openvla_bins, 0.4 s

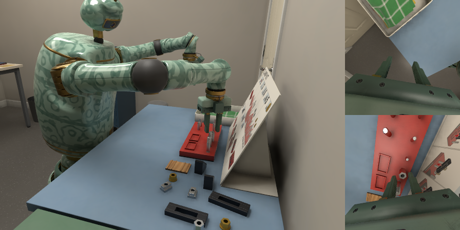R 146 51 877, -2 93 36, 97 -7 24, 31. L 83 -166 1241, -2 94 35, -91 13 -39, 55. Base. Camera 430, 2 -93 -36

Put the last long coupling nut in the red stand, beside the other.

124 104 111 128 128 128 72 128 128 128 128 128 128 128 128 128 128
